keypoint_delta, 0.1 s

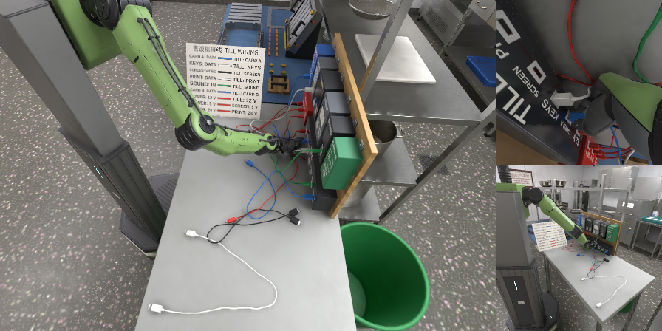R 236 755 706, 82 -5 58, 1 100 8, 0, tips 10 39 123, 16 61 126, 7 46 63, -10 43 55. Base. Camera 1628, 2 79 61, 100 -2 0

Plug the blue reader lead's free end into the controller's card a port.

R505497501500497500500497500t509532483i507462480m500500500r500500500 B500500500
